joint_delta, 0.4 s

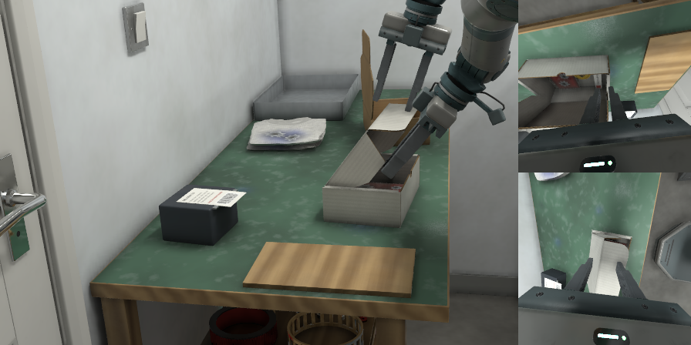R joints 134 22 -113 106 -70 75 -8, 585 -75 211, 30 -4 -95, -95 11 -30, 56. L joints 129 24 -120 130 -110 63 109, 581 74 117, 60 -7 -79, 5 100 -5, 20. Torso joints 523. Base. Camera 499 1318 543, 25 -91 -32, -97 -24 -7

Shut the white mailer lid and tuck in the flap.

R499502498502495497502499 L471621470467567354270500 B500500500
